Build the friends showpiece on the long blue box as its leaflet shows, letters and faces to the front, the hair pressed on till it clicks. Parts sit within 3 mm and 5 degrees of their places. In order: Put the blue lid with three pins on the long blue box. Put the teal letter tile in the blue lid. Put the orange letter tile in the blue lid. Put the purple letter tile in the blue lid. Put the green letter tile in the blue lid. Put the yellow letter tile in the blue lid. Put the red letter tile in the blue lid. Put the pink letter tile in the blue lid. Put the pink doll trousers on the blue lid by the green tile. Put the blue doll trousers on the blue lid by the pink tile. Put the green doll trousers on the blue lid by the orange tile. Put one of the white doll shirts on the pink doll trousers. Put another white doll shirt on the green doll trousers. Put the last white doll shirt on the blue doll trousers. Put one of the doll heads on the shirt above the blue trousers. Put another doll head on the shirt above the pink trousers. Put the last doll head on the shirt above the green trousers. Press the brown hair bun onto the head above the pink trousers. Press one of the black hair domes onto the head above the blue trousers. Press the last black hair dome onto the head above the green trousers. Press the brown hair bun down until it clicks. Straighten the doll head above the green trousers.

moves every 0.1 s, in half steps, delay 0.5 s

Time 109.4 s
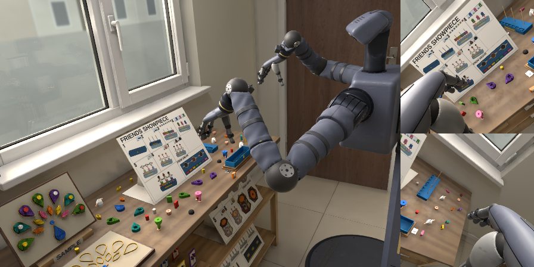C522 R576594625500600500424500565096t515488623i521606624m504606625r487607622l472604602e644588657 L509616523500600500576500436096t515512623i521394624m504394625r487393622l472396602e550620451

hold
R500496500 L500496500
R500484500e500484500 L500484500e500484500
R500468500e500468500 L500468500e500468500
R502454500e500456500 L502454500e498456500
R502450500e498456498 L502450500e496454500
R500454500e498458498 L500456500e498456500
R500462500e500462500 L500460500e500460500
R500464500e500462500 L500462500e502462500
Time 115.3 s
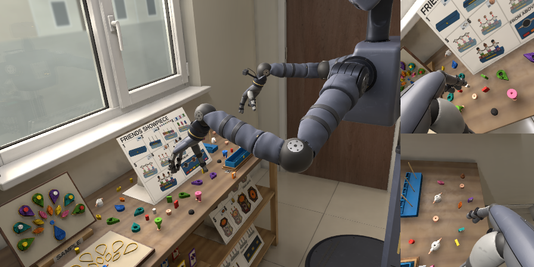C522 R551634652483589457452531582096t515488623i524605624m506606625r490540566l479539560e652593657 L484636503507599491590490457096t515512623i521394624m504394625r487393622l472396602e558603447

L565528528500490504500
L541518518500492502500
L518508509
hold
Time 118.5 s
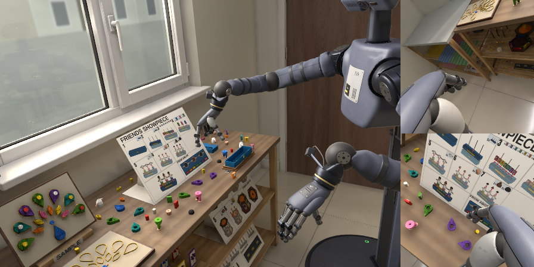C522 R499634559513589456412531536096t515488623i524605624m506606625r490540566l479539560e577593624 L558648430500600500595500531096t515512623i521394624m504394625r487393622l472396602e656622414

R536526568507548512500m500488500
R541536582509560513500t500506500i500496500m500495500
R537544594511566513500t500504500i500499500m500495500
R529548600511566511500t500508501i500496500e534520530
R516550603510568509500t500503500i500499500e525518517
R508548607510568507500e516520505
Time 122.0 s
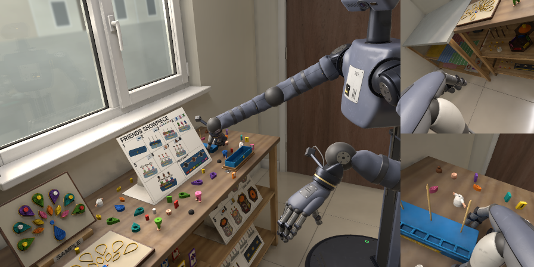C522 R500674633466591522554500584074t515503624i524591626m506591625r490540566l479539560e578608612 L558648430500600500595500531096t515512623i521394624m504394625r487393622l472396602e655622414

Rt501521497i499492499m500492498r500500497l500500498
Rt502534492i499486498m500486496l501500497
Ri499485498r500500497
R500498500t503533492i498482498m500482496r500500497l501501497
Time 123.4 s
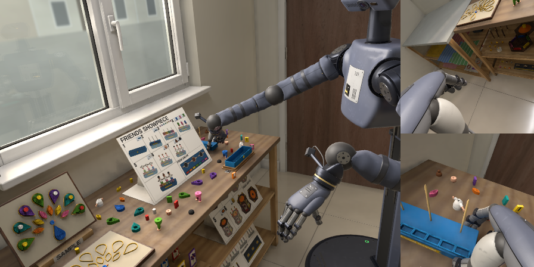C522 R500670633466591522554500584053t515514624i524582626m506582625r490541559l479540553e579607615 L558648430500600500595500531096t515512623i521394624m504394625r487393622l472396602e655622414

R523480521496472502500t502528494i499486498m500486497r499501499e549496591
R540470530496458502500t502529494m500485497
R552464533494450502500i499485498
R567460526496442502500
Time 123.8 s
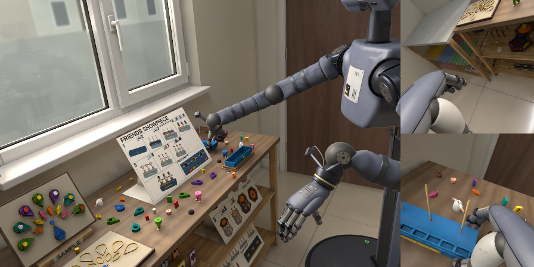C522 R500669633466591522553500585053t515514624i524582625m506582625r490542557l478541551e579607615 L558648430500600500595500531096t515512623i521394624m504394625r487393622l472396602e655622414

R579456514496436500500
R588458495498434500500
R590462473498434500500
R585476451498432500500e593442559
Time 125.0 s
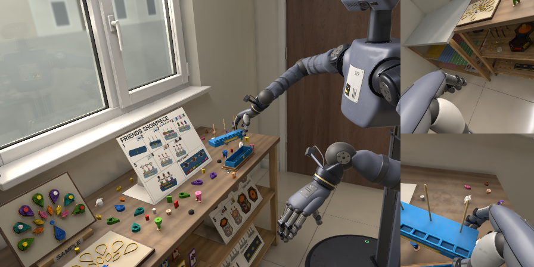C522 R538654624469592474441503581053t515514624i524581625m506581625r489543556l478541551e627588665 L558648430500600500595500531096t515512623i521394624m504394625r487393622l472396602e655622414

R500516498498498500500
hold
hold
R500508500500500502500
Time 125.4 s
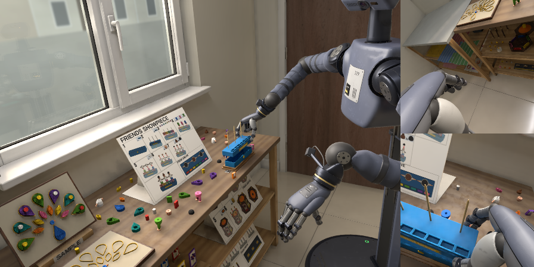C522 R542658614477591465417501555053t515514624i524581625m506581625r489543556l478541551e631586667 L558648430500600500595500531096t515512623i521394624m504394625r487393622l472396602e655622414

R498518500
R498524500498502502500
R500524502
R500526502500500500500
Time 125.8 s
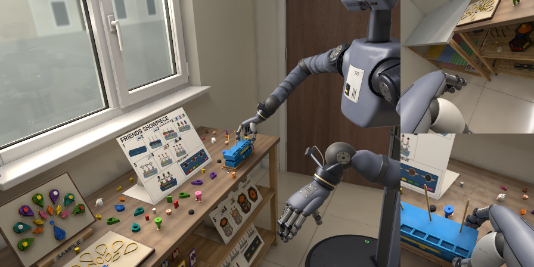C522 R542661613478591464416501554053t515514624i524581625m506581625r489543556l478541551e631588666 L558648430500600500595500531096t515512623i521394624m504394625r487393622l472396602e655622414

R500528500
R500518500
R500506500
hold
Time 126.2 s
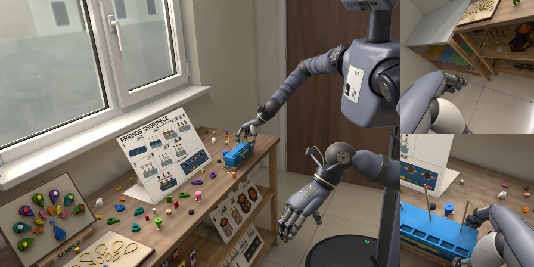C522 R542665613477590463416501554053t515514624i524581625m506581625r489543556l478541551e630590666 L558648430500600500595500531096t515512623i521394624m504394625r487393622l472396602e656622414

hold
Rt501514499i499493500m500493499
Rt500499500i500499500m500499500
Rt500499500i500502500m500501500
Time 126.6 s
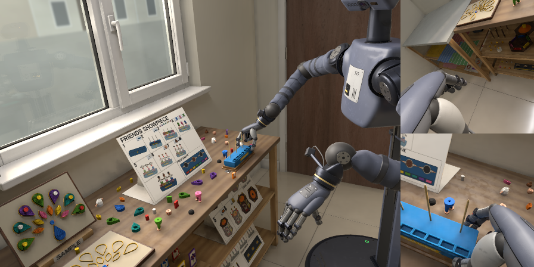C522 R542670613477590464416501554053t515514624i524581625m506581625r489543556l478541551e630592665 L558648430500600500595500531096t515512623i521394624m504394625r487393622l472396602e655622414

Rt500498500i500503500m500503500
Rt500498500i500504500m500504500
Rt500492500i500507500m500508500r500499502l500499501
Rt500492500r501497503l501497503
Rt500494500m500504500r500498506l501498505
Rt500498500r500499504
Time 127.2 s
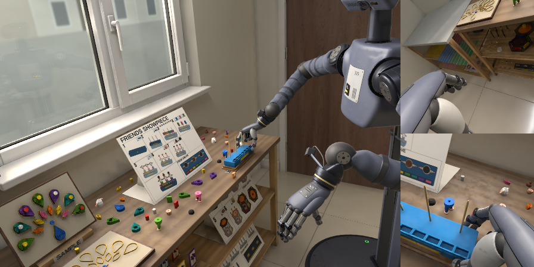C522 R542670613477590464416500554057t515511624i524583626m506583625r489543556l478541551e630593665 L558648430500600500595500531096t515512623i521394624m504394625r487393622l472396602e655622414

Rr500500503
R504484504r500500502l500501503
R507458512r500500502
R515442523r500500502
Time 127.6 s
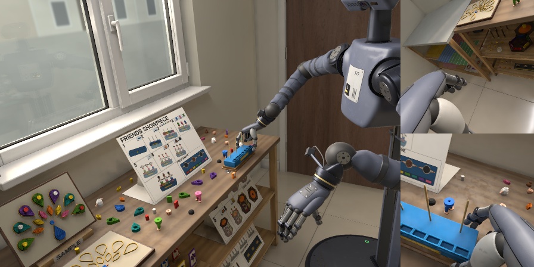C522 R542670613477590464416500554071t515504625i524590626m506590625r490540558l478539553e630593665 L558648430500600500595500531096t515512623i521394624m504394625r487393622l472396602e655622414

R522444531r500500502l500500501
R519460527r500500502
R509482515r500500502l501500501
R502496502
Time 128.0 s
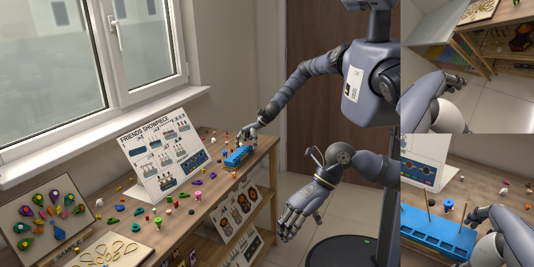C522 R542667614477590464416500554072t515503625i524590626m506590625r490540562l478540557e630592665 L558648430500600500595500531096t515512623i521394624m504394625r487393622l472396602e655622414

Rl501499501
hold
hold
Re504510498
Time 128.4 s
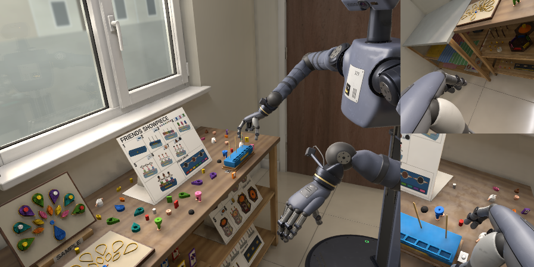C522 R546657619477590464416500554072t515503625i524590626m506590625r490540565l478540558e637582668 L558648430500600500595500531096t515512623i521394624m504394625r487393622l472396602e655622414

hold
Re512518499
Re514524497
Re516528495
Re516526495
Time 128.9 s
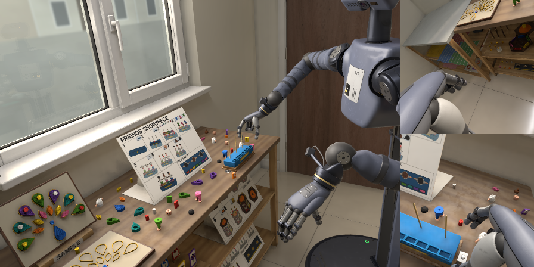C522 R546657619477590464416500554072t515503625i524590626m506590625r490540566l479539560e637582668 L558648430500600500595500531096t515512623i521394624m504394625r487393622l472396602e655622414

Re516528493
Re515532491
Re519538489
Re523544487
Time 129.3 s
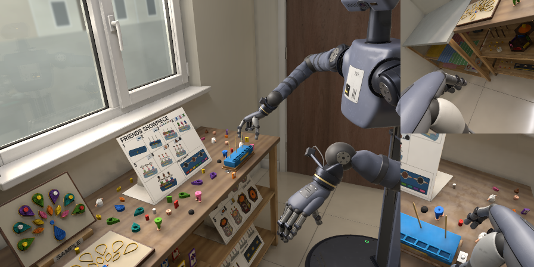C522 R546657619477590464416501554072t515503625i524590626m506590625r490540566l479539560e639586668 L558648430500600500595500531096t515512623i521394624m504394625r487393622l472396602e655622414

Re525550481
Re525556475
Re526562469
Re526568463
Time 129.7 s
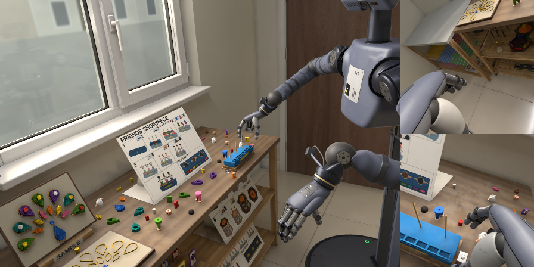C522 R546657619477590464416501554072t515503625i524590626m506590625r490540566l479539560e643591667 L558648430500600500595500531096t515512623i521394624m504394625r487393622l472396602e655622414

Re524572457
Re521576449
Re519576441
Re514574435
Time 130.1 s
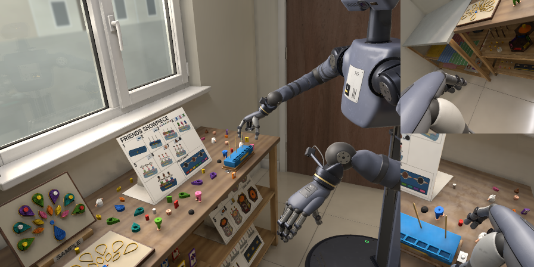C522 R546657619477590464416501554072t515503625i524590626m506590625r490540566l479539560e648602663 L558648430500600500595500531096t515512623i521394624m504394625r487393622l472396602e655622414

Re508572428
R498500500e502570422
Re497564418
Re493558417
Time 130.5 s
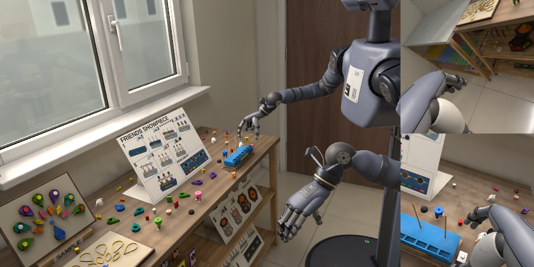C522 R546657619477590463416501554072t515503625i524590626m506590625r490540566l479539560e653617654 L558648430500600500595500531096t515512623i521394624m504394625r487393622l472396602e655622414

Re493536444
hold
hold
R502500504502498500500
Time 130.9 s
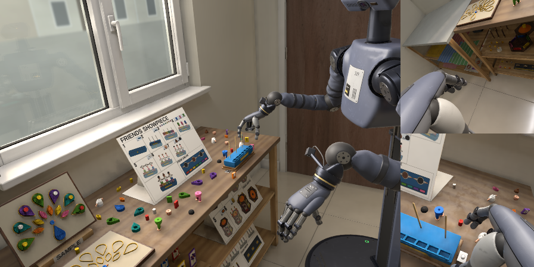C522 R546657619477590463416501554072t515503625i524590626m506590625r490540566l479539560e656632639 L558648430500600500595500531096t515512623i521394624m504394625r487393622l472396602e655622414

R505496524504488500500
R505492550510476503500
R506494580518464507500
R506496601525462515500
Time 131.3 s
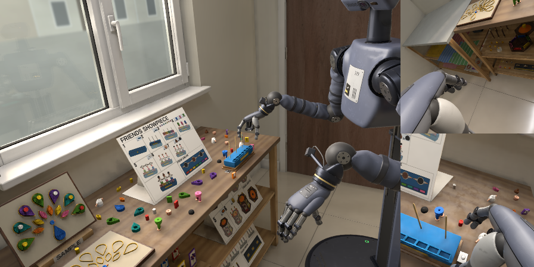C522 R546657619477590464416501554072t515503625i524590626m506590625r490540566l479539560e654640627 L558648430500600500595500531096t515512623i521394624m504394625r487393622l472396602e655622414

R506504603537476526500
R507516595544494533500
R503528586545516525500e529532456
R500534580539530510500e498554432
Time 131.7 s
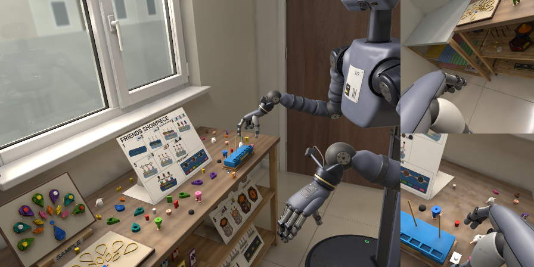C522 R547656625480592465411498546073t515503625i524590626m506590625r490540566l479539560e656636633 L558649430500600500595500531096t515512623i521394624m504394625r487393622l472396602e655622414

R492532564528534496500e469552436
R491526546517530489500
R495514526509518490500
hold
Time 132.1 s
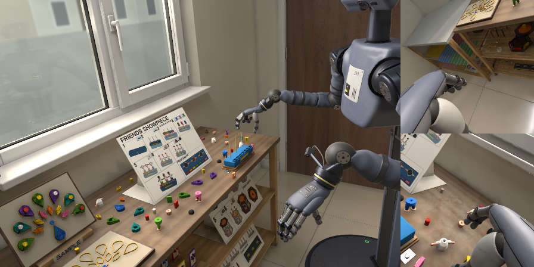C522 R547658646469594485407474526072t515503625i524590626m506590625r490540566l479539560e664629641 L558648430500600500595500530096t515512623i521394624m504394625r487393622l472396602e655622414

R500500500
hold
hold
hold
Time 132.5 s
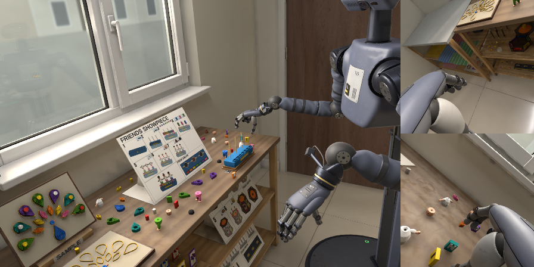C522 R546664662468594512414466538072t515503625i524590626m506590625r490540566l479539560e660638630 L558648430500600500595500531096t515512623i521394624m504394625r487393622l472396602e655622414

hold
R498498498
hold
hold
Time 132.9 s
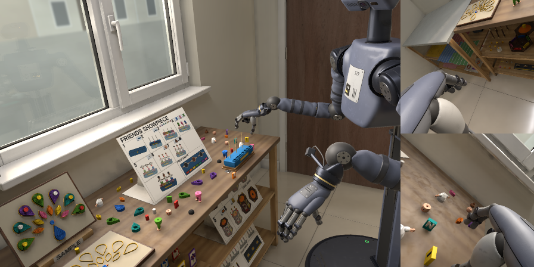C522 R546665663471595514414468540072t515503625i524590626m506590625r490540566l479539560e659638629 L558648430500600500595500531096t515512623i521394624m504394625r487393622l472396602e655622414

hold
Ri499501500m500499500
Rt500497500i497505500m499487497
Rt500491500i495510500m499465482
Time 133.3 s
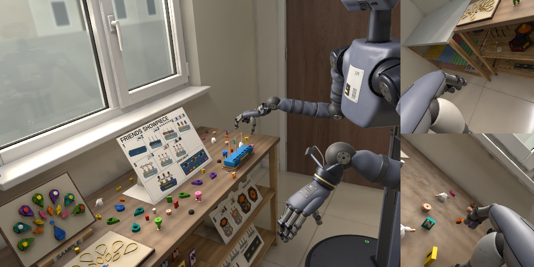C522 R546665663471595514414468540072t515503625i524590626m506590625r490540566l479539560e659639629 L558648430500600500595500531096t515512623i521394624m504394625r487393622l472396602e655622414

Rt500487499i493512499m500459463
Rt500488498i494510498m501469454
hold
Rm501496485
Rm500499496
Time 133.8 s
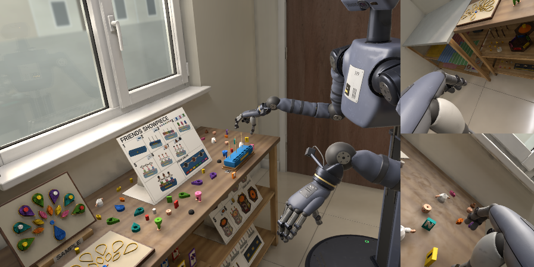C522 R546665663471595514414468540072t515501625i522593626m505583624r490540566l479539560e658639629 L558648430500600500595500531096t515512623i521394624m504394625r487393622l472396602e655622414

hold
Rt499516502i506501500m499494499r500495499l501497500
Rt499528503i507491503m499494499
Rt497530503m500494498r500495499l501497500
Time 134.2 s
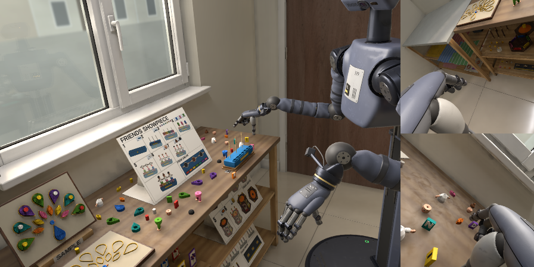C522 R546665663471595514414468540072t515488623i516605624m506544576r490540566l479539560e658639629 L558648430500600500595500531096t515512623i521394624m504394625r487393622l472396602e655622414

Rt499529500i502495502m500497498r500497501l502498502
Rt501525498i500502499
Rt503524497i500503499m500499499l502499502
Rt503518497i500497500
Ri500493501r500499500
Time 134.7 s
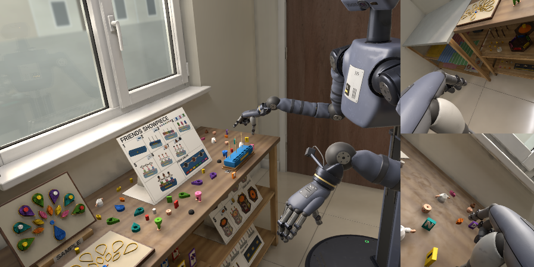C522 R546665663471595514414468540055t514501625i520603625m506539574r490536566l479537560e658639629 L558648430500600500595500531096t515512623i521394624m504394625r487393622l472396602e655622414

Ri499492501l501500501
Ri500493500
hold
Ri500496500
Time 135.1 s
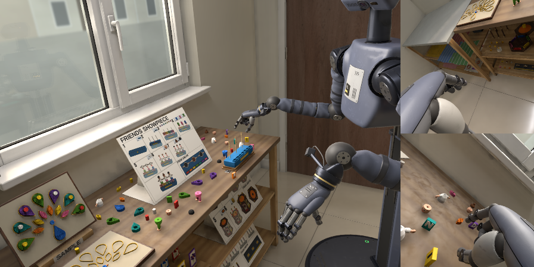C522 R546665663471595514414468540017t514534624i522597627m506536572r490534567l480534561e658639629 L558648430500600500595500531096t515512623i521394624m504394625r487393622l472396602e655622414

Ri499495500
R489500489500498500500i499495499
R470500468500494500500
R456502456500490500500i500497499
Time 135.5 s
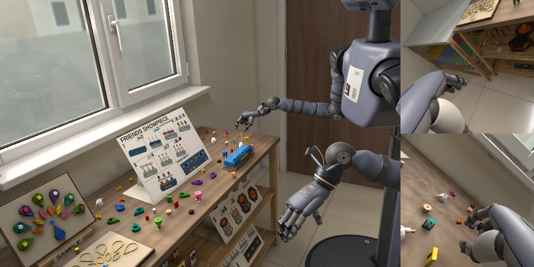C522 R546665663471595514414468540003t516545623i521588628m506536572r491533568l480534562e658639629 L558648430500600500595500531096t515512623i521394624m504394625r487393622l472396602e655622414

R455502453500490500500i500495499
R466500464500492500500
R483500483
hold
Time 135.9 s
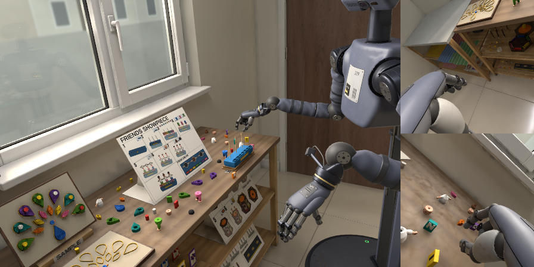C522 R544665661470595514414468539000t516545622i521581627m506536572r491533568l480534562e658639629 L558648430500600500595500531096t515512623i521394624m504394625r487393622l472396602e655622414

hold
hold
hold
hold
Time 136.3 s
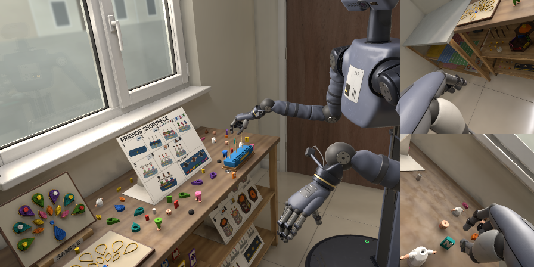C522 R536665652470595512412468534000t516545622i521577626m506536572r491533568l480534562e651640627 L558648430500600500595500531096t515512623i521394624m504394625r487393622l472396602e655622414

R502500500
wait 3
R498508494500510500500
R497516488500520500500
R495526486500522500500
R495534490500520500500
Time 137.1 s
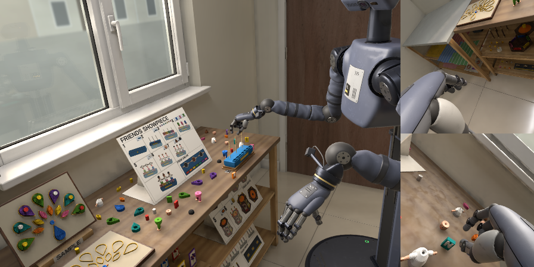C522 R536665652470595512412467534000t516545622i521576626m506536572r491533568l480534562e651640627 L558648430500600500595500531096t515512623i521394624m504394625r487393622l472396602e655622414

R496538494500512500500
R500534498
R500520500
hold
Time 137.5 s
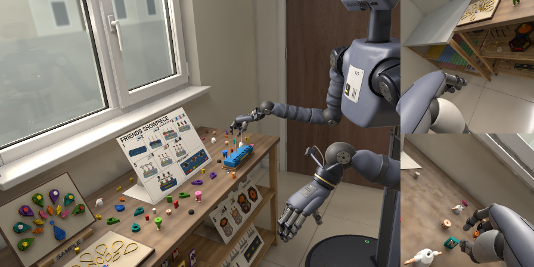C522 R536667651471595514415467542000t516545622i521576626m506536572r491533568l480534562e649643622 L558648430500600500595500531096t515512623i521394624m504394625r487393622l472396602e655622414

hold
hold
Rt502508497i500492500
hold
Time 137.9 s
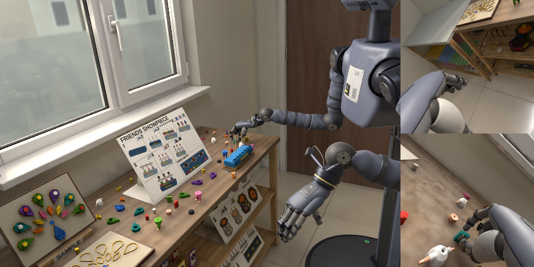C522 R535674650472595516418468548000t516545622i521576626m506536572r491533568l480534562e647646614 L558648430500600500595500531096t515512623i521394624m504394625r487393622l472396602e655622414

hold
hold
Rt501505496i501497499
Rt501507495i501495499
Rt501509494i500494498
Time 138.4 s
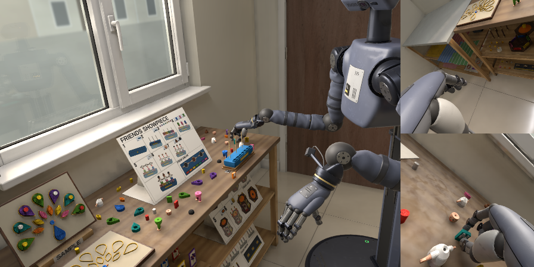C522 R535675650472595516418468548000t517548621i521572626m506536572r491533568l480534562e647647613 L558648430500600500595500531096t515512623i521394624m504394625r487393622l472396602e655622414

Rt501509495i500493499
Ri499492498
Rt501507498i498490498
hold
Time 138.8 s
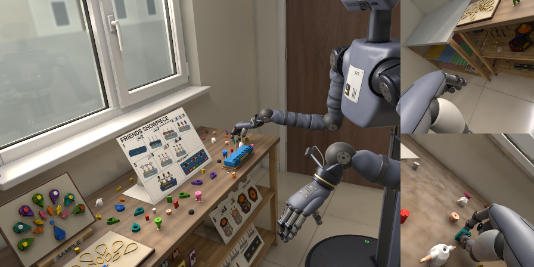C522 R535675650472595516418468548000t518551619i521570626m506536572r491533568l480534562e647647613 L558648430500600500595500531096t515512623i521394624m504394625r487393622l472396602e655622414

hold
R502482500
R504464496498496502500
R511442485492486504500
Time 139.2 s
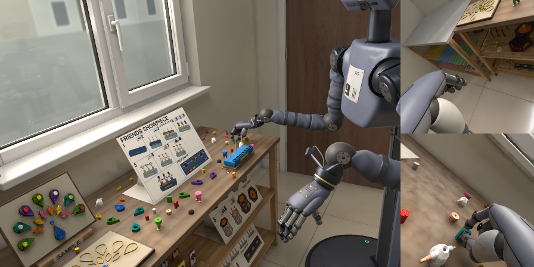C522 R535675650472595516418468548000t518554618i522570626m506536572r491533568l480534562e647647613 L558648430500600500595500531096t515512623i521394624m504394625r487393622l472396602e655622414

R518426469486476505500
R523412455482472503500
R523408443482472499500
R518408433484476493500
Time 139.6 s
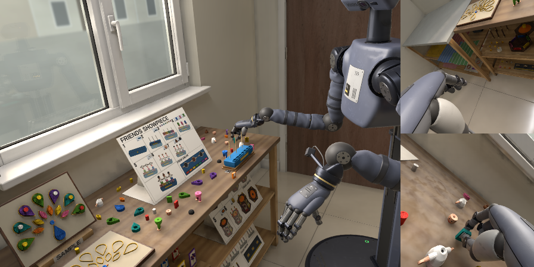C522 R535672650471595516418467547000t517553619i520570626m506536572r491533568l480534562e647646614 L558648430500600500595500531096t515512623i521394624m504394625r487393622l472396602e655622414

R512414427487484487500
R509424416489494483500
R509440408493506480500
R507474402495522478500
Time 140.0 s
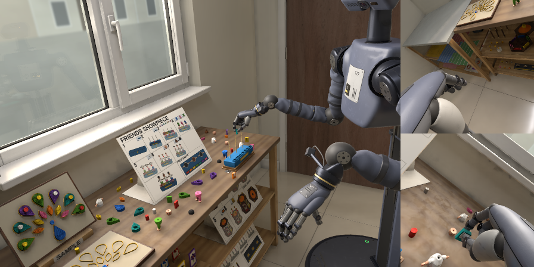C522 R539656642468595501412469537000t517553619i520570626m506536572r491533568l480534562e652642623 L558648430500600500595500530096t515512623i521394624m504394625r487393622l472396602e655622414

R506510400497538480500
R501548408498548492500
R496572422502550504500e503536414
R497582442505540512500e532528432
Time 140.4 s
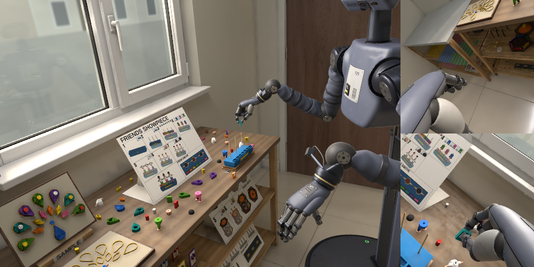C522 R542639625477597491407481531000t517553619i520570626m506536572r491533568l480534562e646639630 L558648430500600500595500531096t515512623i521394624m504394625r487393622l472396602e655622414

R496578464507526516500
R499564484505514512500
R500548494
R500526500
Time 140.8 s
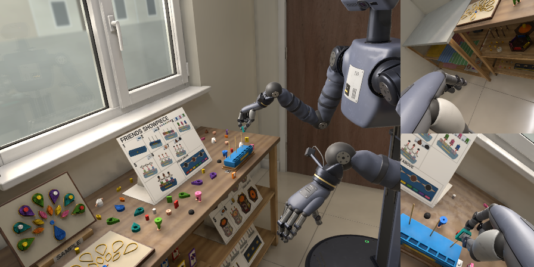C522 R543644605484599495418490557000t517553619i520570626m506536572r491533568l480534562e634644618 L558649430500600500595500531096t515512623i521394624m504394625r487393622l472396602e655622414

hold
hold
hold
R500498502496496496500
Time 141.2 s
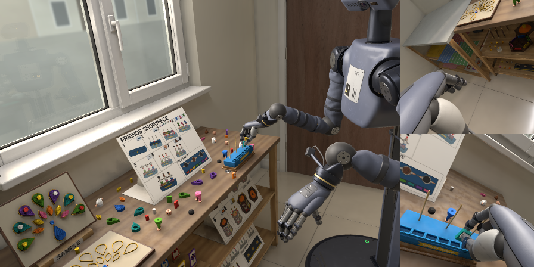C522 R543659599474597502431480570000t517553619i520570626m506536572r491533568l480534562e642648607 L558648430500600500595500530096t515512623i521394624m504394625r487393622l472396602e655622414

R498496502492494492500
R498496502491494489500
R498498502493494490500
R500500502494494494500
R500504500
